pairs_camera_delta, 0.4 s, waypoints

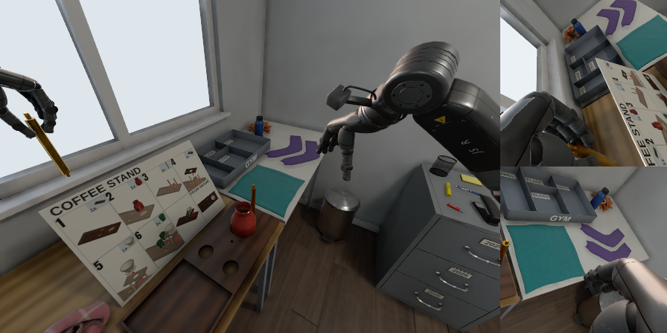R 198 -13 447, -1 83 55, -14 -55 82, 96, tips 15 -12 123, 21 106 124, 4 106 125, -13 107 122, -28 104 102. L -429 -77 377, 0 83 56, -43 50 -75, 10, tips 14 -33 125, 21 -58 125, 4 -58 125, -12 -73 122, -28 -75 109. Base. Camera 1349, 1 -83 -56

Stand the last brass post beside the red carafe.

R: position x=+0 y=+0 z=+0 | L: position x=+150 y=-2 z=+7 rotation rx=-0.5 ry=+1.6 rz=+0.2 grip=-10 thumb thumb_x=-1 thumb_y=-6 thumb_z=-2 index index_x=+0 index_y=+0 index_z=+0 middle middle_x=+1 middle_y=+6 middle_z=-2 ring ring_x=+0 ring_y=+0 ring_z=+0 little little_x=+0 little_y=+0 little_z=+0 | base forward=+0 left=+0 turn_left=+0.0
